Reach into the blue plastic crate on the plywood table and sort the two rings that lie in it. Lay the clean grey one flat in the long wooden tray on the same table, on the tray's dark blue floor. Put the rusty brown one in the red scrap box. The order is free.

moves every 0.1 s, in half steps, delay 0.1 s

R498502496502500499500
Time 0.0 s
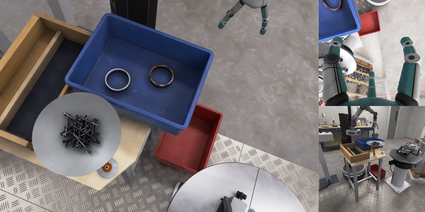C569 R569645374500600499592501540119t500431623i559534623m441534623e530566410

R483506494502502499500
R454514487502504499500
R425522480501508497500
R407528476501510497500
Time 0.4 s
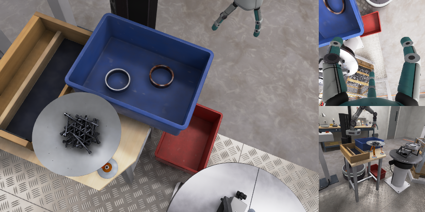C569 R563647372500600499592501538119t500431623i559534623m441534623e528565409

R397532474502510499500
R393532472502512499500
R392532470502512499500
R392532470502512499500
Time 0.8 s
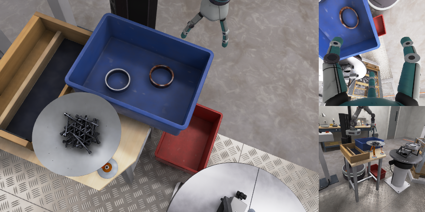C569 R541653368500600499595501530119t500431623i559534623m441534623e519563407

R392534473502510499500
R392534473502512499500
R393536472502512499500
R395540471502512499500
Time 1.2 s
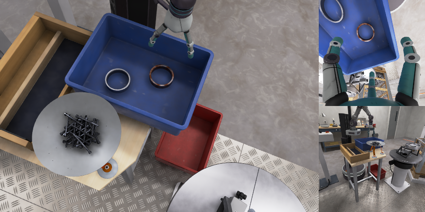C569 R516661362499600500598501521119t500431623i559534623m441534623e507564400

R395544471499512498500
R398548472499510498500
R400556473499510498500
R405564472499512498500
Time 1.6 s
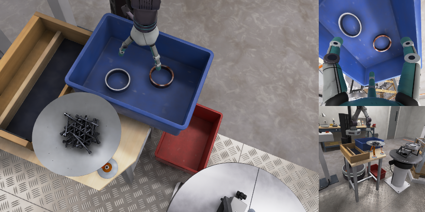C569 R494671357499600500599500514119t500431623i559534623m441534623e496570391

R416574476499512498500
R428584478499508498500
R447586483499506498500
R468580488
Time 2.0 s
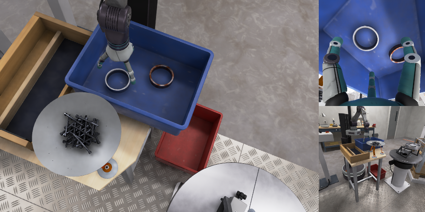C569 R480685353500600500600500508119t500431623i559534623m441534623e488579384

R484564493
R494548494
R497530495
hold
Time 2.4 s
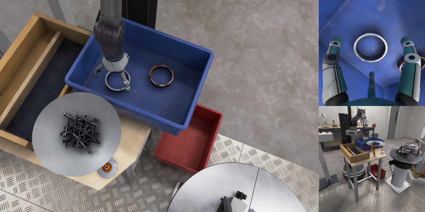C569 R477697352500600500600500506119t500431623i559534623m441534623e483589377

hold
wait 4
R499504494
R499506494
hold
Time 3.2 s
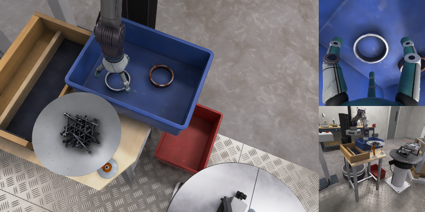C569 R477698352500600500600500506119t500431623i559534623m441534623e483591377

hold
hold
R498526492t500509500i491495500m509495500
R497548490t500512500i490494500m510494500
R499544494t500511500i491495500m509495500
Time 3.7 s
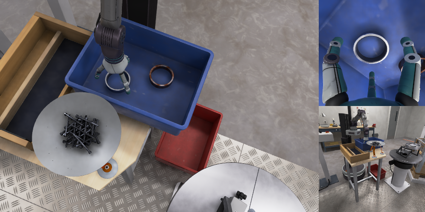C569 R477701351500600500600500506113t500436624i554531624m446531624e483595374

R498526496t500508499i491495499m509495499
R498514496t500506500i491495500m509495500
R498506496t500505500i490494500m510494500
Rt500506500i496498500m504498500
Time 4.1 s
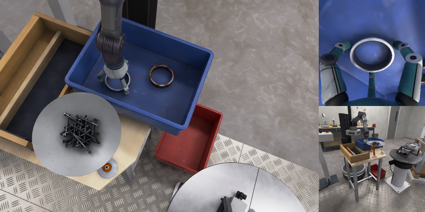C569 R477706351500600500600500506089t500447623i544525623m457525623e482598373

Rt500507500i501501500m499500500
Rt500501500i499499500m501500500
Rt500505500i486492499m514492499
Rt500514500i473485496m526485496
